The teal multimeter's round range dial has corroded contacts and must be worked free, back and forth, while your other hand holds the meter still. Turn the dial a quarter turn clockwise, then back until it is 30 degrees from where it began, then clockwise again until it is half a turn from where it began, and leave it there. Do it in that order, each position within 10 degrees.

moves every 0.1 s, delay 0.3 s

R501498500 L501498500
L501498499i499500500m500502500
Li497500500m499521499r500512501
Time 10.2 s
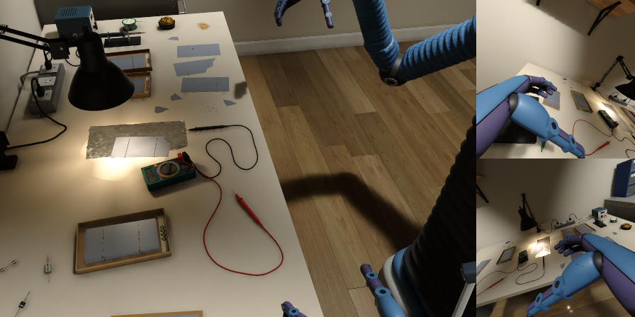C543 R542630519473552419406502533116t515473639i523611642m506611642r489611637e638706585 L531643330455537581587498549116t515527639i523389642m506389642r489389637e655715318

Li495500500m498554482r499550491
R501498499 Li494500500m500566458r500571464
Li495500500m502547444r502558437
Lr502526447
Lr502506478
Lm500501495r501500493
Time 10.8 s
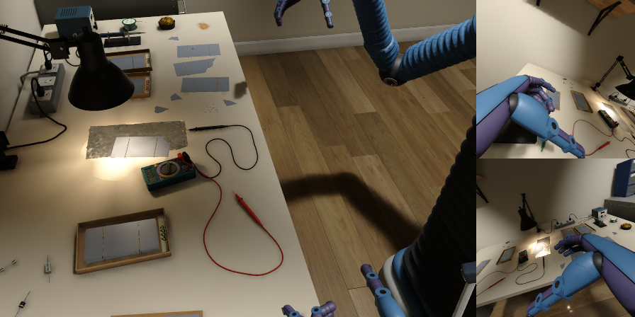C543 R542630519473552419406502533116t515473639i523611642m506611642r489611637e638706585 L531643329455537581587498549087t515527639i516389642m506462599r490464598e655715318

Lm500500498
Ri499500500m500498500
Ri497500500m499475498r500488501
Ri495500500m499442479r499450491
Ri494500500m500434453r500429464
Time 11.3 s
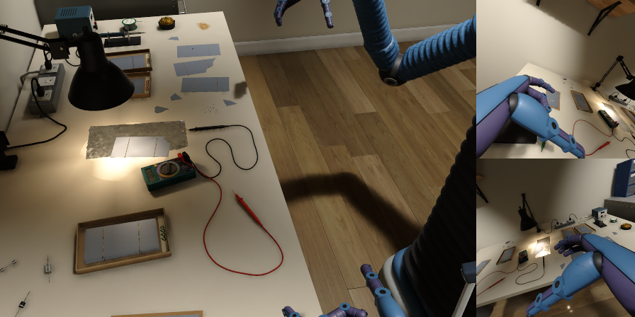C543 R542630519473552419406502533116t515473639i523611642m506611642r489611637e638706585 L531643329455537581587498549085t515527639i515389642m506466580r491469571e655715318

Ri495500500m501457451r502442437
Rm502484465r502474447
hold
Rm500499493r501500493
Rt500501500 Lt500499500i500501500
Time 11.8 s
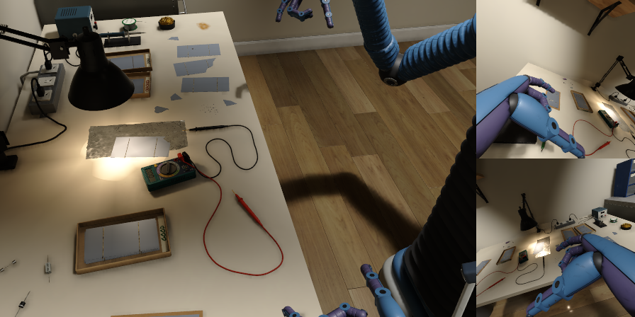C543 R542630519473552419406502533085t515473639i515611642m506535588r491531578e638706585 L531643329455537581587498549085t515527639i515389642m506466580r491469571e655715318

R499499498501499501500t500504502i500496500 L500499504499501501500t500496501i500504500
R495501495502498501500t500507503i500493500 L499499511497502502500t500493502i500507500
R487504489504496502500t500509502i500490500 L496499523493503503500t500491502i500509500
R478506483506493503500t500510501i500490500 L492500536488506505500t500490502i500510500
R471508477509490503500t500508502i500490500 L488501548484508507500t500488502i500503501r500500499
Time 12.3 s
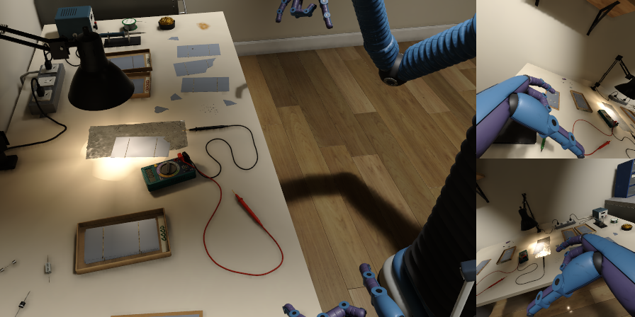C543 R541630519474553420405501532078t515477640i515606642m506534581r491531571e638706585 L531643331456538581588500548079t515523640i515394642m506466580r491469571e655715319

R466510474510489504500t500510500i500490500 L486502555482509509500t500483502i500511501m500500497r500499497
R465511472511489505500t500509500i500490500 L486502557481510509500t500500498i500503500m501500500r499500500e483496509
R465512471511488505500t500508499i500490500e469489489 L486502556480511509500i500502499m500500501r500500501e480494508
R466511471511488505500t499506500i500490500 L486503555480511509500t500503499i500504499m500500501r500500501e480493507
R466511470511488505500t500507498i500489500 L486504553480511510500t500487500i500513500m500500496r500499497
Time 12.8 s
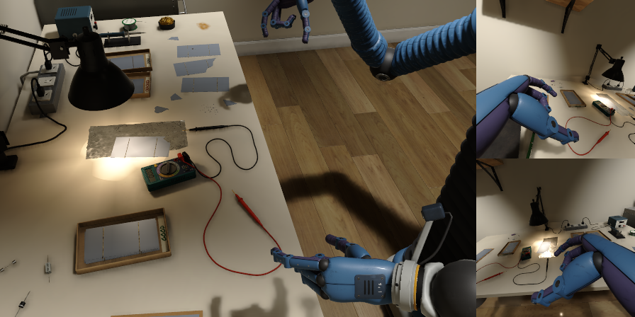C543 R525637507484564425401491514053t515494642i515589642m506534581r491531571e626699585 L525645356461556573592524531053t515505643i515407643m507466579r491468569e649714321

R468510470511488505500t500507499i500489500 L486504551480510510500t500499499i500498500m500500501r500500501
R469510471510488505500t500506501i500489500 L486504549480510509500t501499500m500500502r500501501
R469511471510488505500t500508501i500495500 L485505547480510509500t500506499
R470511471511488505500t500510501i500496500 L485506545480511509500t500503500
R471511471511489505500t500511501 L486506543481511509500t500501500
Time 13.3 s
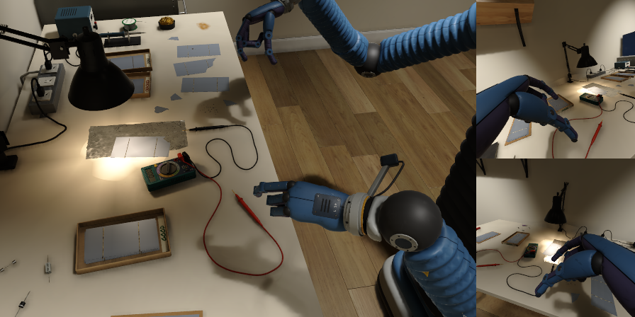C543 R507645493494577437402483489036t515502643i515572642m506534581r491531571e609692578 L516649384462574556589545500057t515508642i515407642m507466580r491468570e638708324

R472510471511489505500t499503501i500495499m500499498r500500498 L486506542481510510500t500501500
R473510471511488505500t499501500i500499500m500499500r500500499 L486507540480510510500
R474510471511488506500t499503500i500501500 L486508538480511509500
R475511472511488505500t499503500i500499500m501499500 L486509536480511509500
R476511472511488505500t499504500i500497499m501499496r500501498 L485510534480510509500t500501499
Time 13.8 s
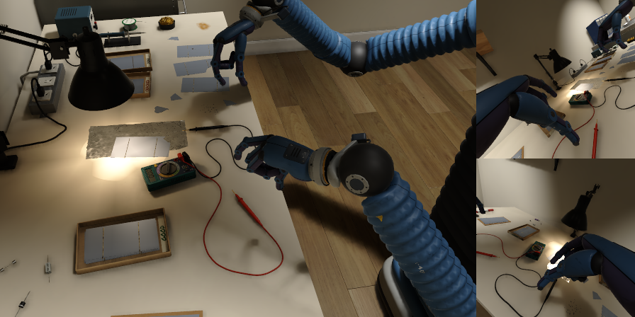C543 R492652479499588453409480464025t516510644i515566642m506535580r491531570e594684567 L508654406457584533577553465060t515511642i515405642m507466581r491469570e625700326

R477511472511488505500t499502500i500501500m500499500r500500501 L485510533481510509500
R477511472511489505500t499502500i501500500m500499500r500500501 L486510531481511509500
R478510473511489505500t499502500i500503501m500499501 L486511528480511509500t500499501
R479510473510488505500 L485512526480510510500
R480511473511488505500 L485513524480510510500t500501500
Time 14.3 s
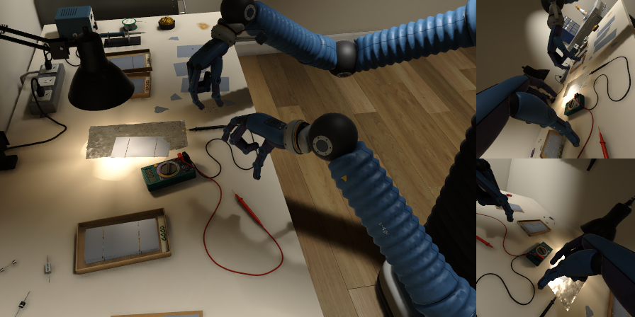C543 R478660465500596472422483440023t516513644i515566642m506535580r492532570e581677554 L498661424448585510559544433061t515512641i515405642m507466581r491469570e613691330

R481511473511488506500 L486513523480511509500t500502499
R482510473511488506500 L485513521481511509500
R483511474511488505500 L485514518481511509500
R485510475510489504500 L486514515482510508500
R488508478509490504500 L487513512483508508500
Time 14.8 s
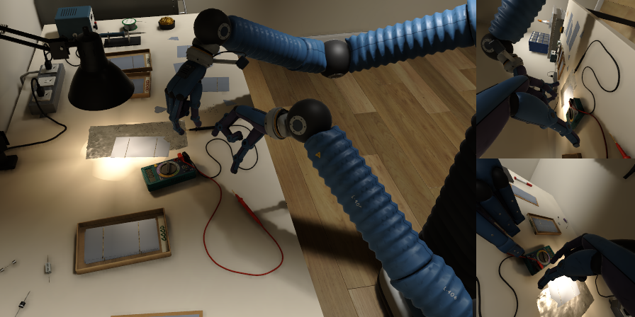C543 R467666453496599490437490423024t516513644i515568642m506535580r492532570e572670543 L490667435435576493540525412062t515512641i515405642m507466581r491469570e606683333

R491506483507493504500 L491509509487506506500
R495503489504495503500 L495505505492505504500t500501498
R498501495 L498501502496503502500
R500499498501499501500 L500500500
hold
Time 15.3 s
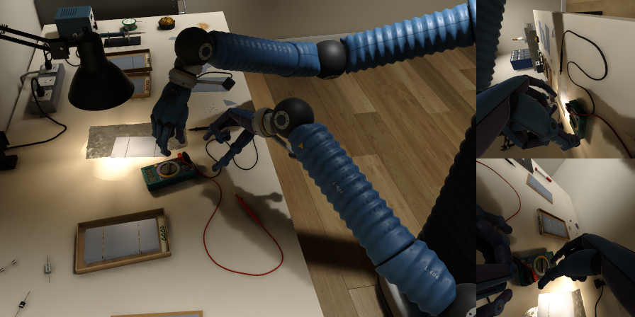C543 R460672443490599505451499413024t516513644i515568642m506535580r492532570e566663530 L482674441424563483524502403061t515512641i515405642m507466581r491469570e599676336

hold
L501498499
hold
R501497499
R502496499 L502496499
R502496499
hold
